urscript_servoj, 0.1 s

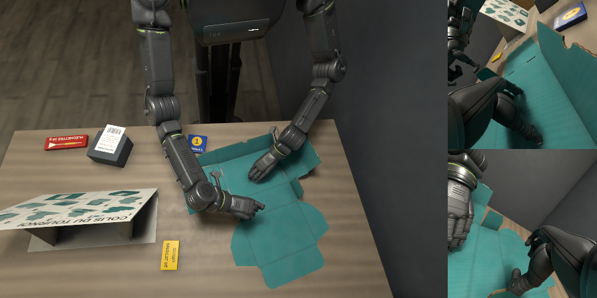R joints 31 11 -25 61 77 -57 -65, 571 -39 96, 7 39 -92, 43 82 38, 31, tips 13 9 91, 13 70 91, 5 36 63, -8 34 56, -18 33 50. L joints 23 30 -57 90 52 -45 -27, 424 52 12, 1 -1 -100, -40 92 -2, 81, tips 13 8 104, 18 -83 106, 3 -91 104, -10 -86 102, -24 -85 87. Torso joints 851. Base. Camera 675 -186 829, -41 13 -90, 23 97 4
servoj([0.5367, 0.1990, -0.4336, 1.0718, 1.3441, -0.9962, -1.1344]) # right
rq_move(156) # right
set_thumb([0.013, 0.009, 0.091]) # right
set_index([0.013, 0.070, 0.091]) # right
set_middle([0.005, 0.036, 0.063]) # right
set_ring([-0.008, 0.034, 0.056]) # right
set_little([-0.018, 0.033, 0.050]) # right
servoj([0.3936, 0.5298, -0.9905, 1.5765, 0.9115, -0.7790, -0.4791]) # left
rq_move(0) # left
set_thumb([0.013, 0.008, 0.104]) # left
set_index([0.018, -0.083, 0.106]) # left
set_middle([0.003, -0.091, 0.104]) # left
set_ring([-0.010, -0.086, 0.102]) # left
set_little([-0.024, -0.085, 0.087]) # left
set_torso([0.851])
set_base([0.000, 0.000, 0.0000])

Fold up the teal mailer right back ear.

servoj([0.5020, 0.2082, -0.4094, 1.1152, 1.3043, -0.9585, -0.9173]) # right
set_index([0.013, 0.070, 0.092]) # right
set_ring([-0.009, 0.033, 0.055]) # right
servoj([0.3952, 0.5182, -0.9993, 1.5405, 0.9161, -0.7772, -0.4932]) # left
rq_move(43) # left
set_thumb([0.013, -0.008, 0.107]) # left
set_index([0.018, -0.078, 0.107]) # left
set_middle([0.003, -0.084, 0.106]) # left
set_torso([0.850])
set_base([0.000, 0.000, -0.0001])
